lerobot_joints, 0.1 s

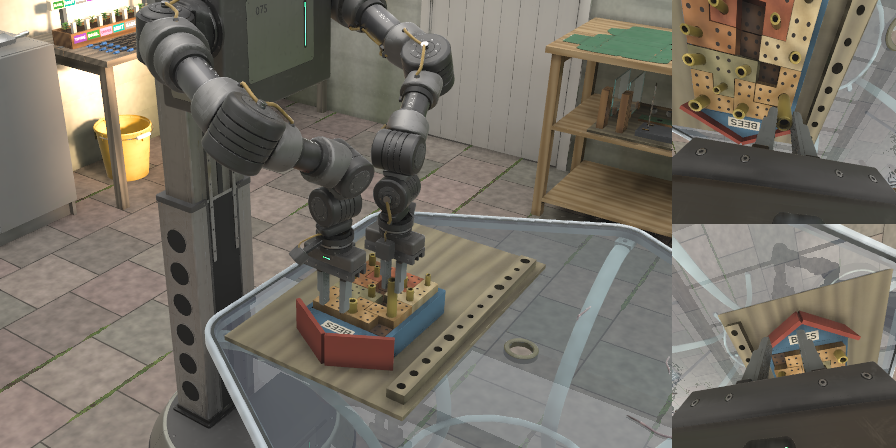R joints 83 31 -119 110 -61 -16 77, 429 -230 903, 0 0 -100, -100 2 0, 36. L joints 78 -18 -117 61 -65 1 81, 471 -87 884, 0 0 -100, 100 -2 0, 20. Torso joints 872. Base. Camera 1184 -1312 1772, -50 72 -47, 82 57 1
{"right_j1.pos": 83.3, "right_j2.pos": 31.4, "right_j3.pos": -118.7, "right_j4.pos": 110.2, "right_j5.pos": -61.0, "right_j6.pos": -15.9, "right_j7.pos": 77.3, "right_grip.pos": 32, "left_j1.pos": 77.9, "left_j2.pos": -18.1, "left_j3.pos": -116.8, "left_j4.pos": 61.3, "left_j5.pos": -64.5, "left_j6.pos": 0.5, "left_j7.pos": 81.0, "left_grip.pos": 18, "t1.pos": 871.6, "forward.pos": 0.0, "left.pos": 0.0, "turn_left.pos": 0.0}

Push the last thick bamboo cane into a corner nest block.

{"right_j1.pos": 83.3, "right_j2.pos": 31.4, "right_j3.pos": -118.7, "right_j4.pos": 110.2, "right_j5.pos": -61.0, "right_j6.pos": -15.9, "right_j7.pos": 77.3, "right_grip.pos": 32, "left_j1.pos": 76.0, "left_j2.pos": -18.8, "left_j3.pos": -118.1, "left_j4.pos": 58.5, "left_j5.pos": -63.2, "left_j6.pos": 0.5, "left_j7.pos": 79.4, "left_grip.pos": 0, "t1.pos": 871.6, "forward.pos": 0.1, "left.pos": 0.0, "turn_left.pos": 0.0}
